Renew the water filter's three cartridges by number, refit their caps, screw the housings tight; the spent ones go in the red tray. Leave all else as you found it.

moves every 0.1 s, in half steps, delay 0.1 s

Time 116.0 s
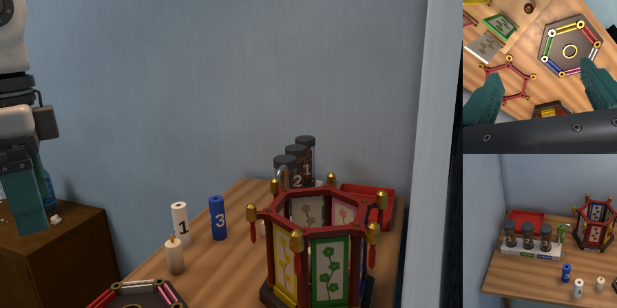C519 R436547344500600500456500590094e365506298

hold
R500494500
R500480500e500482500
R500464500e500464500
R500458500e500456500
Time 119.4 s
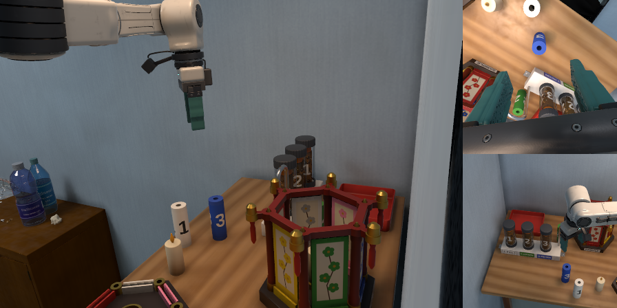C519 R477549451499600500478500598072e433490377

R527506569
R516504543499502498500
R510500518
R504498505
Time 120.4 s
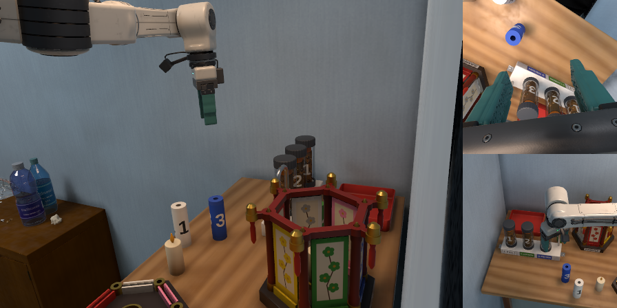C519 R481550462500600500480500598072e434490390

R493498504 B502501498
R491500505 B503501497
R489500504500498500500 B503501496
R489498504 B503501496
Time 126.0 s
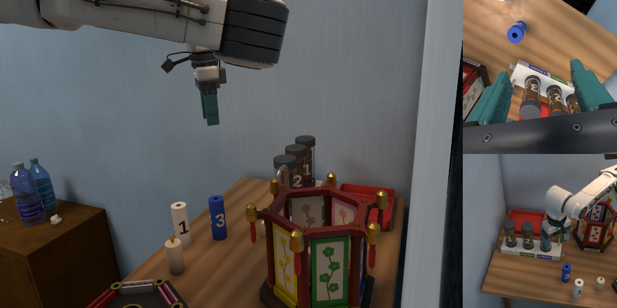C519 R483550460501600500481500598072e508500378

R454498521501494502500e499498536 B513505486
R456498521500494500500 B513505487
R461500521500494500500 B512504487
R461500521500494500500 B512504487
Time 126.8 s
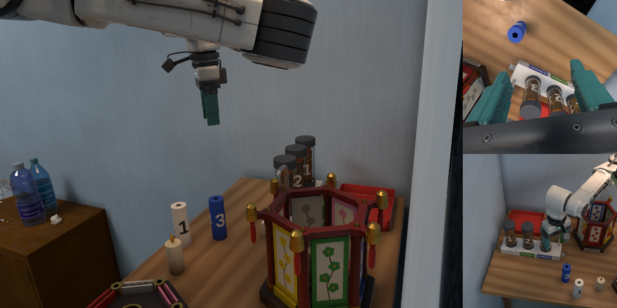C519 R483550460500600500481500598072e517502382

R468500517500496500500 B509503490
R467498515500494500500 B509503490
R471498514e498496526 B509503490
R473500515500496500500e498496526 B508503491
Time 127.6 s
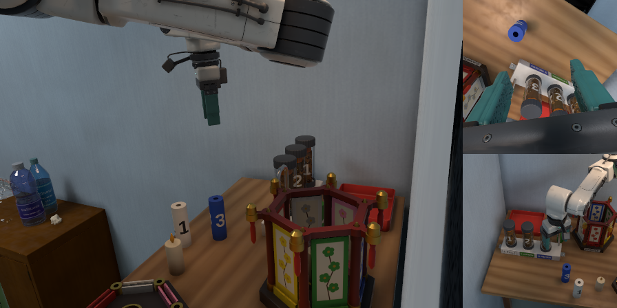C519 R483550460500600500481500598072e523502385

R482498510501498502500 B506502494
R484498508500498500500 B505502495
R484500508 B504501495
R487500506500498500500 B503501496
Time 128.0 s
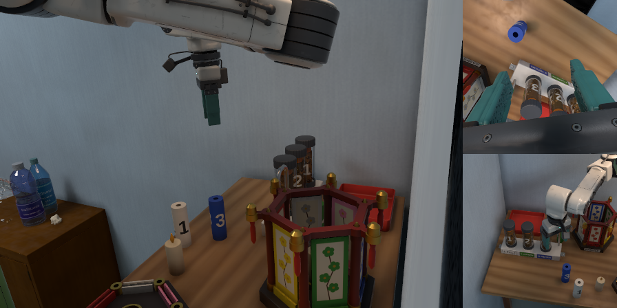C519 R483550460500600500482500598072e525502385

R491500505 B503501497
R491498505500498500500 B503501497
R492498502
B501501499
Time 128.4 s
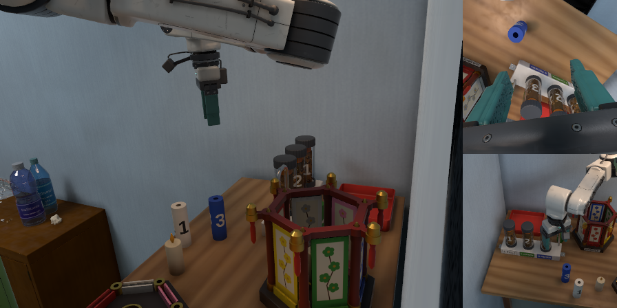C519 R483550460500600500481500598072e526502386

R497500503
hold
hold
hold
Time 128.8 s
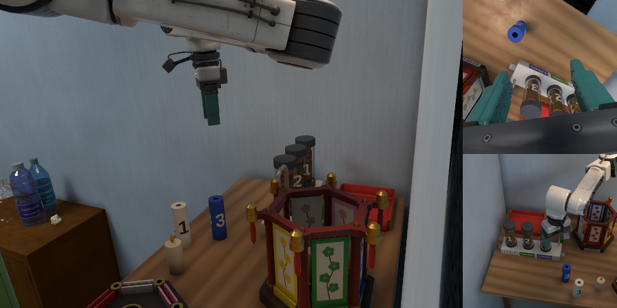C519 R483550460500600500482500598072e526502386

hold
R500488500500506500500e507474502
R503474501500512500500e512452504
R513462506500522500500e511454503
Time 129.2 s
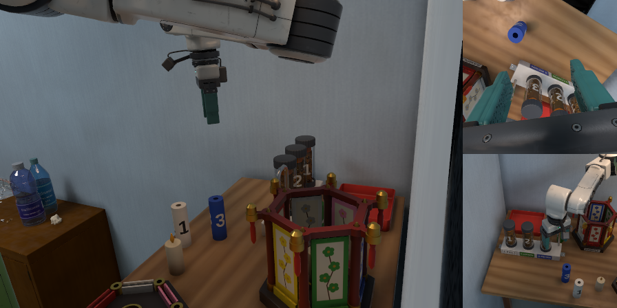C519 R483548460500600500486500599072e527497387

R528462514500532500500e507470502
R550484526500540500500e503486501
R571508536500542500500
R583524542500542500500
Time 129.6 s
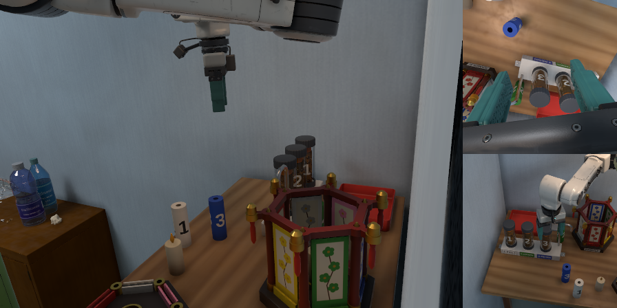C519 R493544465500600500513500599072e528494387

R588530543500544500500
R590534544501544497500
R590534544501544497500
R591534546500542500500e492508526
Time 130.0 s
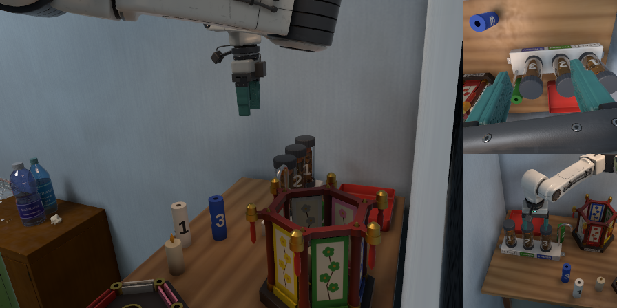C519 R512551474500600500544500590072e526497390

R591532546500542500500e490504533
R591532546501544497500e484516541
R588532545501544497500
R583532540501540497500
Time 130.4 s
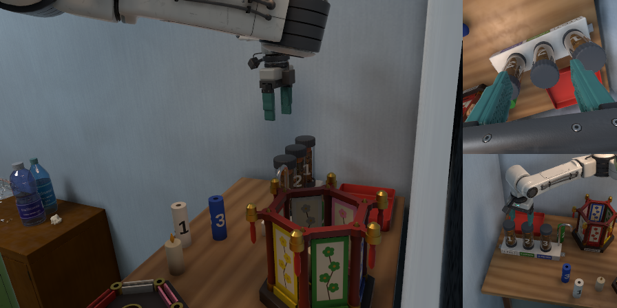C519 R532558484499600499570501571072e523500399

R575526536501536497500
R556520528502526499500
R533512518500516500500
R516504510
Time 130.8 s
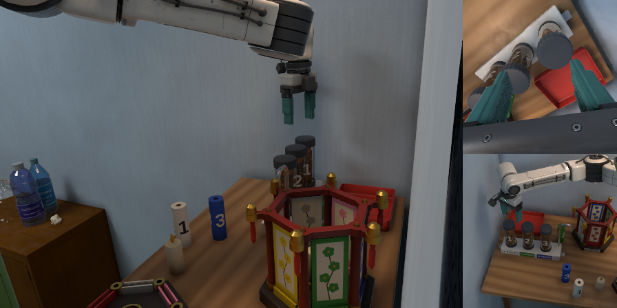C519 R544563490499600500583501556072e520500408

R503500503501502497500
hold
hold
R500500500
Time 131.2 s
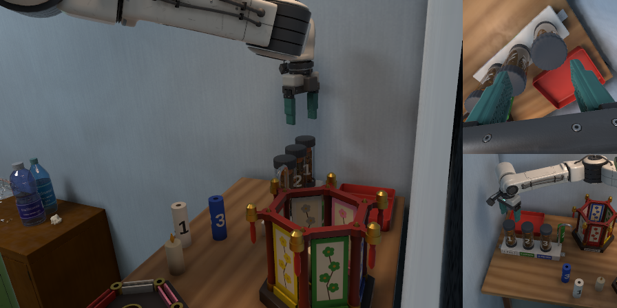C519 R544563490500600500583500555072e519500408

R503506501
R506516504
R508534510
R511552513
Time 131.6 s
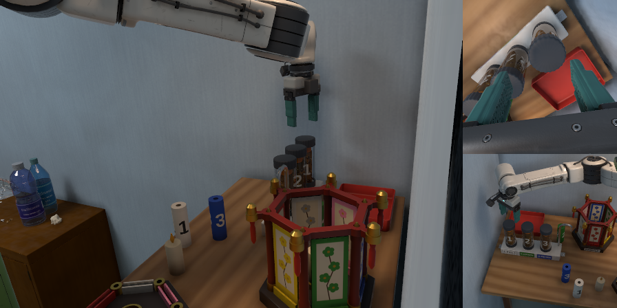C519 R546567491500600500583500555072e518502410

R510562511e478518530
R507560508e481516525
R503552503
R500540500
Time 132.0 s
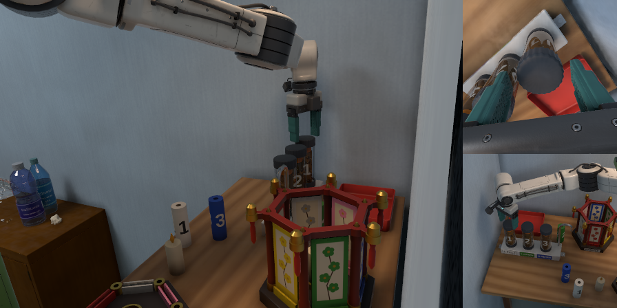C519 R547579493500600500584500555072e514506415

R500524500
hold
hold
hold
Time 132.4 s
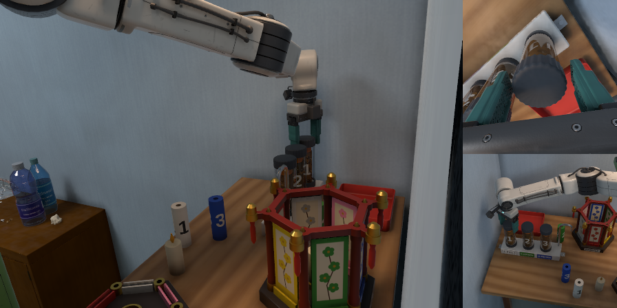C519 R547583493500600500583500555072e513507416

R500500500500500500460
R500500500500500500460
R498500501500500500460
hold
R499498498500500500460
R499498498500500500460
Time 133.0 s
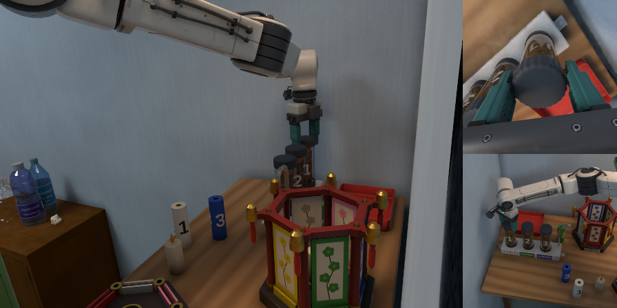C519 R547583493500600500583500555056e513507416

R500498500500500500490
R500498500500500500490
R500498500500486500490
R500498500500464500500
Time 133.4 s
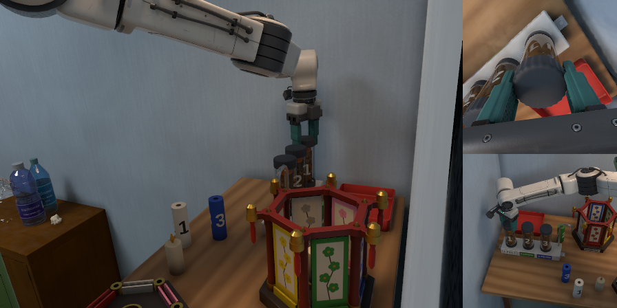C519 R547583493500600500582500558055e512507416

R500498500500436500500
R500498500500410500500e504488501
R502498499500396500500
R502498499500392500500
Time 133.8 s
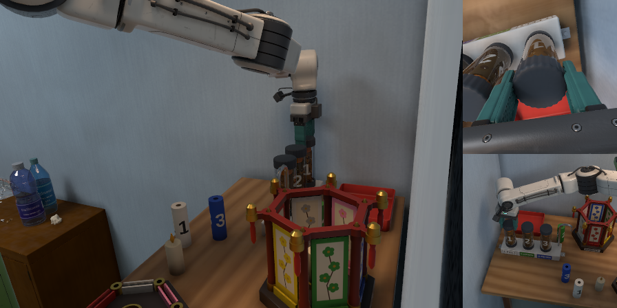C519 R547583493500600500536500593055e513506416

R502498499500392500500e504488501
R502498499500392500500
R500498500500392500500
R500498500499394498500e503490501
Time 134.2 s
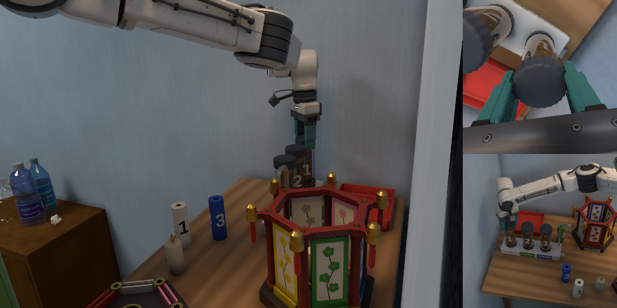C519 R547583493500600500458500591055e514504416

R500498500500394500500
R500498500500392500500
R500498500500392500500e503490501
R500498500500392500500
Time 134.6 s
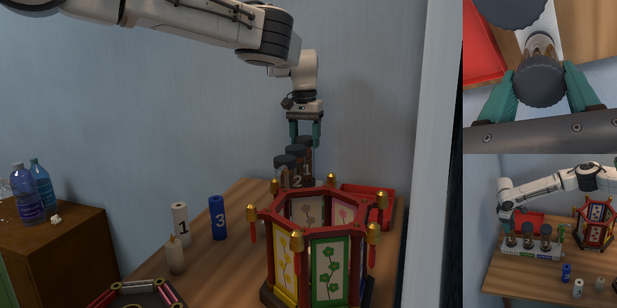C519 R547582493500600500406500535055e514502416

R500498500500392500500
R500498500500392500500e503492501
R500498500500394500500
R500498500500394500500
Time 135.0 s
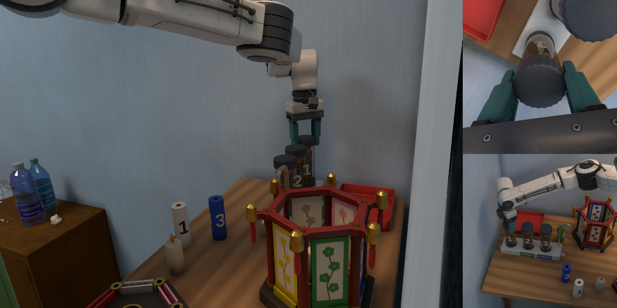C519 R547582493500600500409500458055e515501416

R500498500500392500500e501492502
R500498500500392500500
R500498500500392500500
R500498500500392500500e501494504
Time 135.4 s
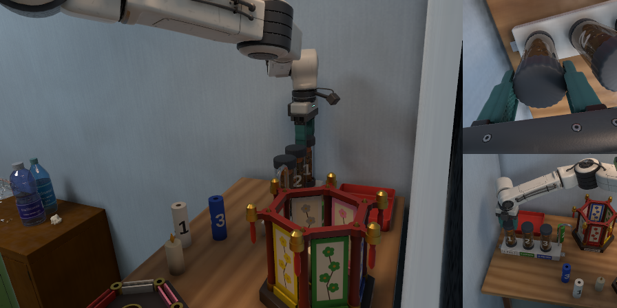C519 R547582493500600500466500406055e515500417

R500498500500404500500
R500498500500426500500
R500498500500454500500
R500498500500478500500
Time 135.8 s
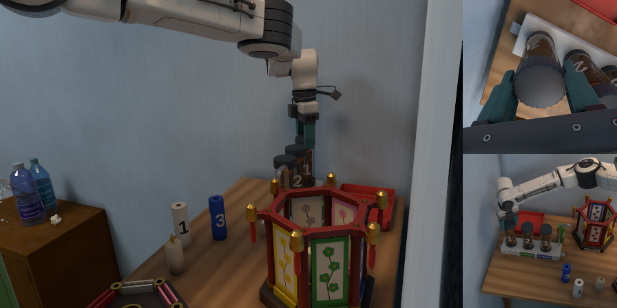C519 R547582493500600500521500402055e515499417

hold
hold
R500498500500502500512
hold
hold
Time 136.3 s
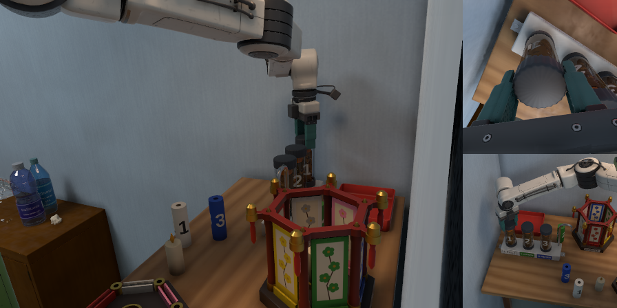C519 R547582493500600500523500403055e515499417

hold
hold
hold
R498500501500504500500
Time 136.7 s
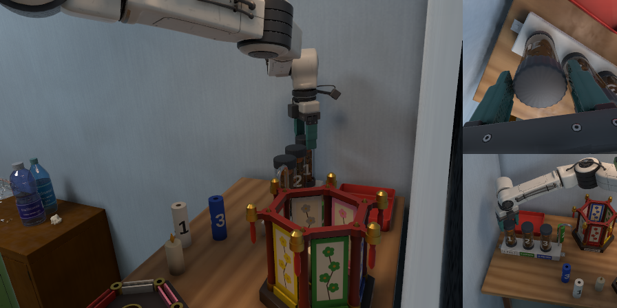C519 R547582493500600500523500403067e515499417

R498500501500524500500
R499500498500550500500e502496499
R499500498500580500500
R500498500500602500500
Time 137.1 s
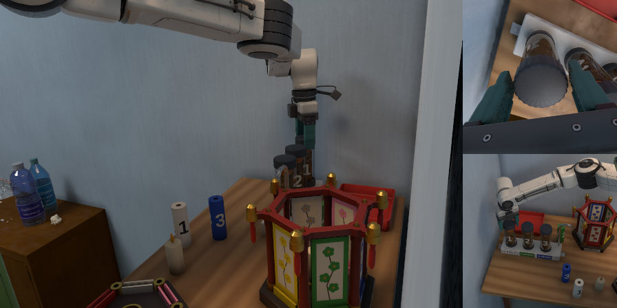C519 R547582493500600500497500400067e515499417

R500500500500610500500e499502496
R500500500500612500500
R500498500500614500500
R498500501500614500500e498504501
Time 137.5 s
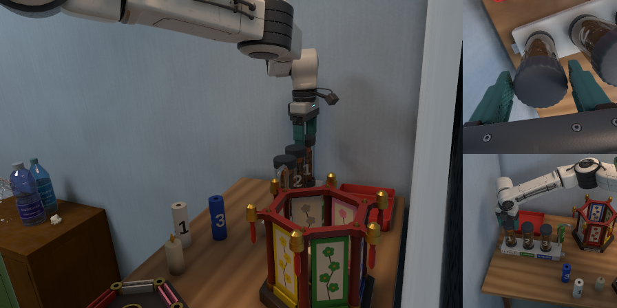C519 R547582493500600500426500433067e515500417

R499500498500612500500
R500498500500612500500
R499498498500614500500e500508500
R498500501500612500500
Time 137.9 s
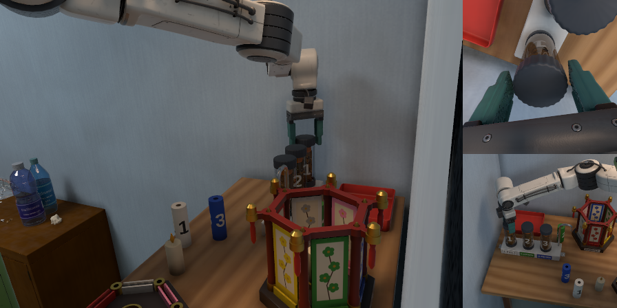C519 R547582493500600500400500510067e514502416

R500500500500612500500e497506499
R500500500500612500500
R500498500500614500500e499504498
R497500499500614500500
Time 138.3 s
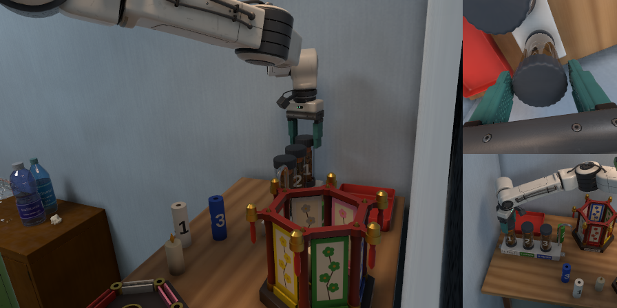C519 R547582493500600500440500580067e514503416

R500498500500612500500
R500500500500612500500e496506501
R500500500500612500500
R499500498500610500500
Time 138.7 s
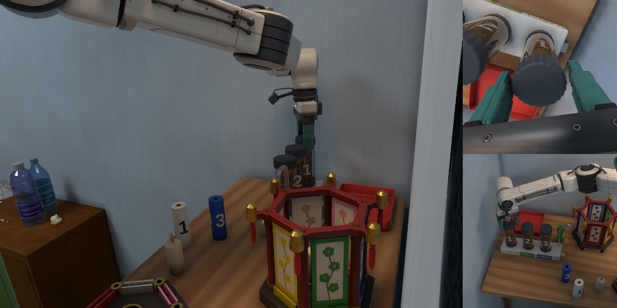C519 R547582493500600500518500598067e513505416

R497500499500590500500e499506498
R500498500500564500500
R500498500500534500500
R500500500500512500500
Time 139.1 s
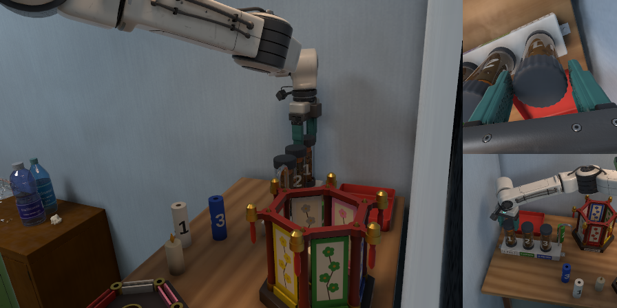C519 R547582493500600500570500572067e513506416

hold
R498498501500500500460
R498498501500500500460
R500500500500500500460
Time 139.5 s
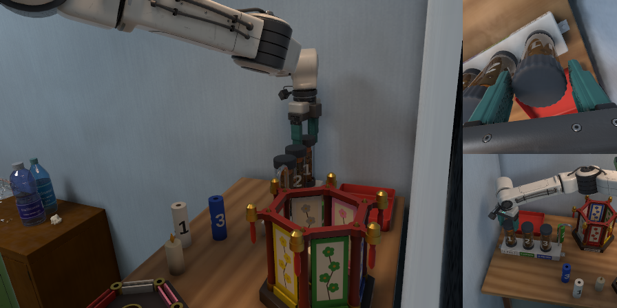C519 R547582493500600500571500570067e513506416

hold
R500500500500500500460
R500498500500500500460
R500498500500496500490
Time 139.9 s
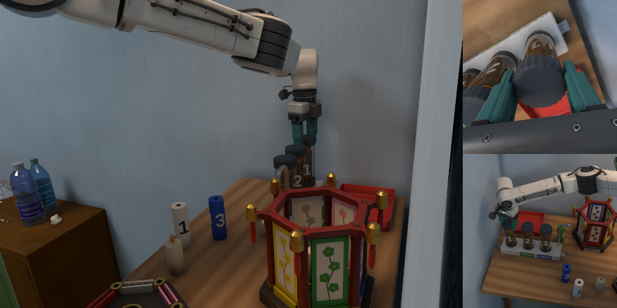C519 R547582493500600500571501570056e513506416

R500498500500476500490
R500498500500450500490
R500498500500424500500
R500498500502404499500e508488498
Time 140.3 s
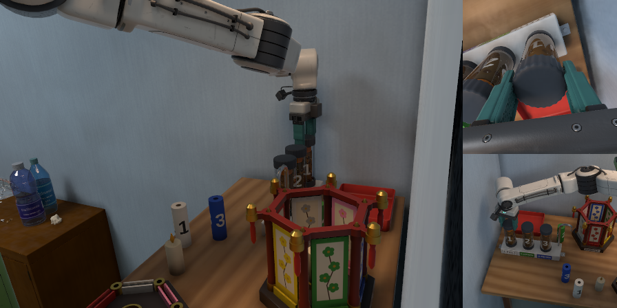C519 R547582493500600500552501586055e513506416

R500498500502394499500
R500498500500392500500
R500498500502392499500e508490498
R500498500502394499500
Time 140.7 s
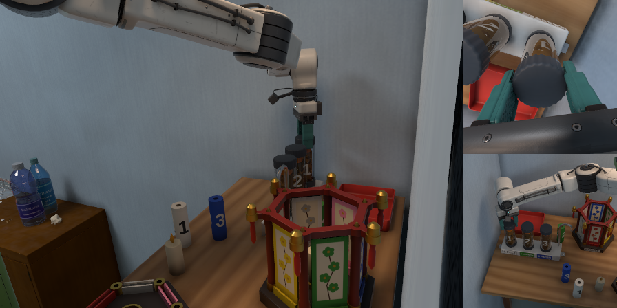C519 R547582493500600500478500597055e514503416

R500498500500394500500
R500498500500392500500
R500498500500392500500e504490499
R500498500500392500500
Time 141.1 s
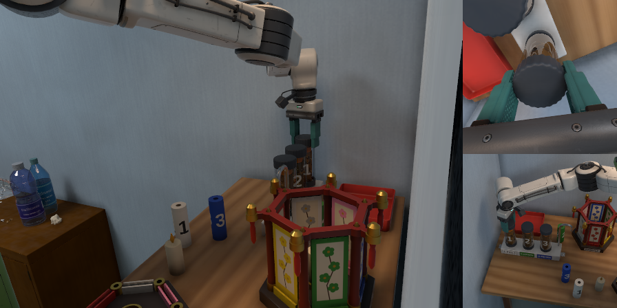C519 R547582493500600500415500553055e514502416

R500498500501392502500
R500498500501392502500e502488499
R500498500500394500500
R500498500500394500500
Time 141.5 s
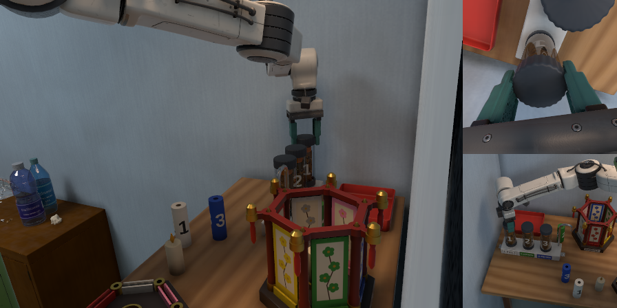C519 R547582493500600500403500477055e515500416

R500498500500392500500
R500498500500392500500e501494504
R500498500498392501500
R500498500498392501500
